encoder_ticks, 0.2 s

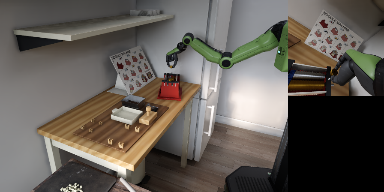R joints 48 16 74 -87 18, 686 -329 1008, 0 0 -100, 89 -45 0, 9, tips 15 30 124, 15 63 125, 6 45 62, -10 43 55. Torso joints 730. Base. Camera 665 1217 1467, 13 -90 -41, -99 -14 0
2595,2232,2885,1056,2254,9,15,30,124,15,63,125,6,45,62,-10,43,55,730,0,0,2048

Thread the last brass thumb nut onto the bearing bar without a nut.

2595,2232,2886,1056,2254,0,16,43,120,17,51,121,6,45,62,-10,43,55,730,0,0,2048
